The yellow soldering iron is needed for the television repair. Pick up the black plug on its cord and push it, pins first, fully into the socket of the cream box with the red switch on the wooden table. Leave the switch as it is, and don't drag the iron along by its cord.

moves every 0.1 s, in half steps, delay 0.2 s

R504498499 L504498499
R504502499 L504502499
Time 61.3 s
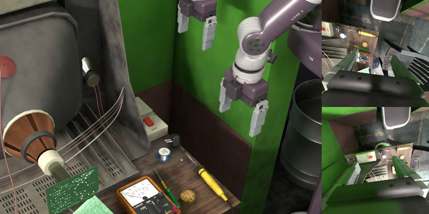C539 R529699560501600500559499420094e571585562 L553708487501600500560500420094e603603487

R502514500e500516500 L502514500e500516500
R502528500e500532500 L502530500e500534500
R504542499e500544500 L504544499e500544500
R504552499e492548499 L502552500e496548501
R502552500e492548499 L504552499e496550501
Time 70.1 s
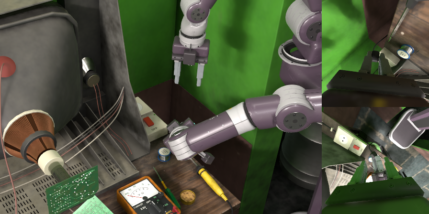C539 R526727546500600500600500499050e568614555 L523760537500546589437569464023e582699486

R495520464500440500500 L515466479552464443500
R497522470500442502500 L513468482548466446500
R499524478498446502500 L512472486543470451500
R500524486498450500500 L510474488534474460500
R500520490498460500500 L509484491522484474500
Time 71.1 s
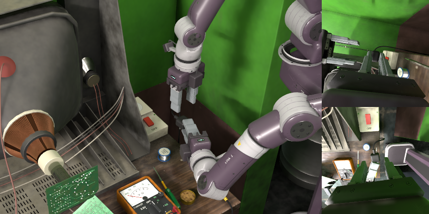C539 R523737535500600500572500570050e561621548 L526750531475501597501600499023e583695479

hold
hold
hold
R504498499
R506496499
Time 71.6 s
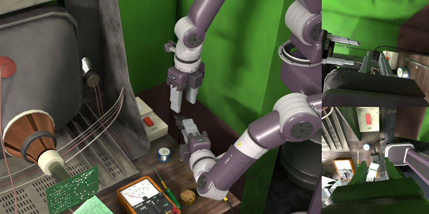C539 R523737535500600500572500570050e561621548 L526750531475501597501600499023e583696479

hold
hold
hold
R502512500
R500528500
R500538500500502500500
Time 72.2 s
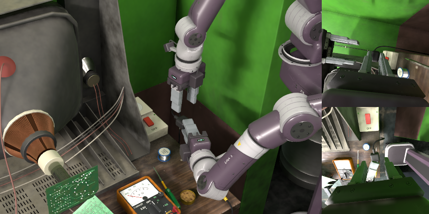C539 R524737535500600500572500570050e560622548 L526750531475501597501600499023e583696479

R500540500
R502538500
R502532500
R502524500
R504518499
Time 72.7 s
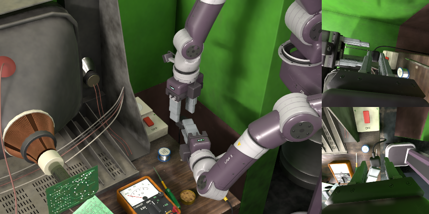C539 R523747535500600500573500569050e554628546 L526750531475501597501600499023e583696479

R504508499
hold
hold
hold
R502498500500500500460
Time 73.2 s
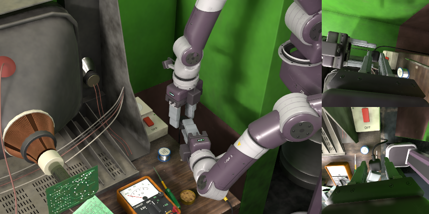C539 R524751535500600500572500569050e553630546 L526750531475501597501600499023e583696479

R502498500500500500460
R502498500500500500460
R504498501500500500490
R504498501500500500490
R504498499500500500490
hold
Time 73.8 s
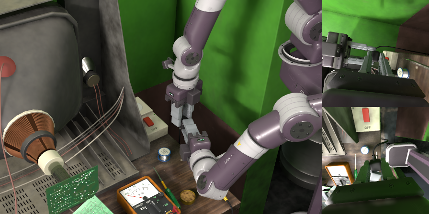C539 R523751535500600500573500569033e553630546 L526750532476501597501600499023e583696479

hold
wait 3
L502498500500500500510
L502498500500500500508
hold
hold
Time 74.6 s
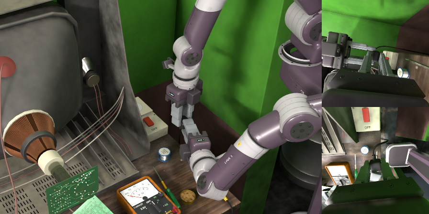C539 R524751535500600500572500569033e553630546 L526750531476501597501600500033e583696479

hold
hold
R497496507500510500500 L505496491
R485494521500530500500 L509496476
R473494533500548500500 L514494459
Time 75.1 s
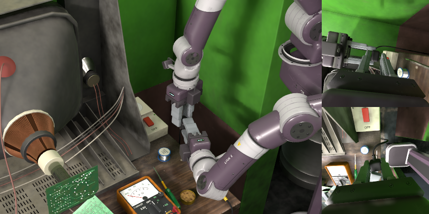C539 R523751536500600500576500565033e553630546 L526750530475501597501600499031e583696479

R464494544500558502500 L516492449
R458494553502564502500 L516486447
R454494558502568502500 L515478451
R454496560502572500500 L512476462
R455500562500576500500 L510478470
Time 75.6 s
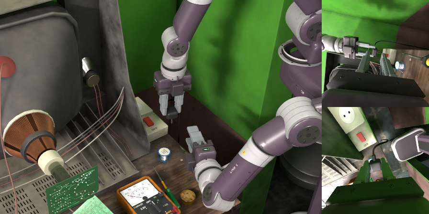C539 R513750547500600500598500520033e548632554 L529748519475501597501600499031e583691471

R453502562500576502500 L507484481
R455506562502574502500
R457510561502572502500 L504496497
R458516559500570500500
R464520554500564500500
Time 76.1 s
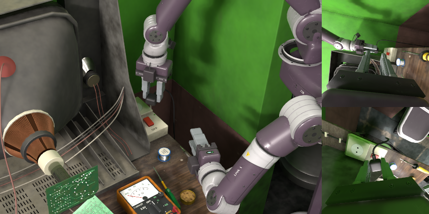C539 R500752563500600500589500454033e542638564 L530745515475501597501600499031e584688468

R468520545502558502500
R477520536502544502500
R486514524500526502500
R494508513500510502500
R499502504
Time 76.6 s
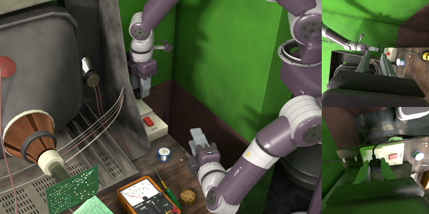C539 R492757574501600500560499420033e537646570 L530745514475501597501600499031e584688468

hold
hold
hold
hold
hold
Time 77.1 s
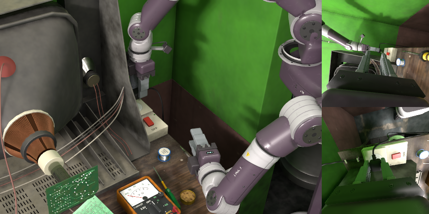C539 R492758574500600500559500419033e537647571 L530745514476501597501600500031e584688468

R500504498
R495510495
R493516493
R495520495
R499518496
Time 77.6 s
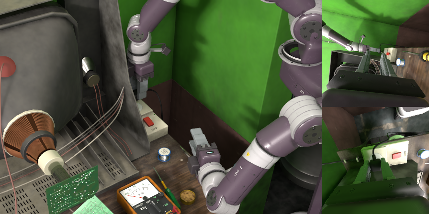C539 R490760574501600500559500419033e535649570 L530745514475501597501600500031e584688468

R504516497
R502512500
R502510500
R502506500
hold
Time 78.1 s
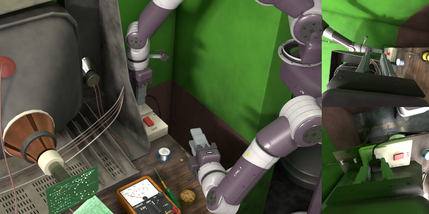C539 R490765573500600500559500419033e534653570 L531744514475501597501600500031e584688468

hold
R502510500
R502518500
R502524502
R504522501
R502526502
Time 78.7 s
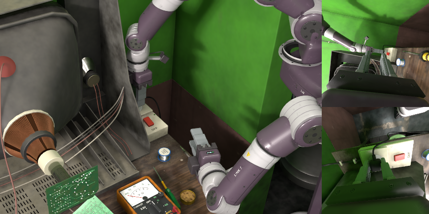C539 R490767573500600500559500419033e533655570 L531744514476501597501600500031e584688468

R502530500
R502524500
hold
hold
hold
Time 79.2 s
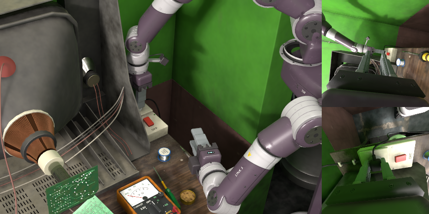C539 R490768573500600500559500419033e532656570 L531744514476500597500600500031e584689468

R504508501
R504496501
R504494499
hold
hold
hold
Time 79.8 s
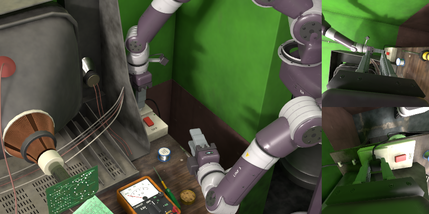C539 R490768573501600500559500419033e533655570 L530745514475501597501600500031e584688468

R502494500500500500517
hold
hold
R504498499
R504496499
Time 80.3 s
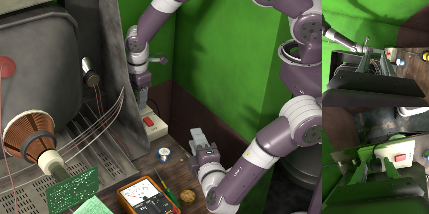C539 R490767573501600500559500419050e533655570 L531744514476501597501600500031e584688468

R504480501
R504462501
R507444503
R511434504
R516430510
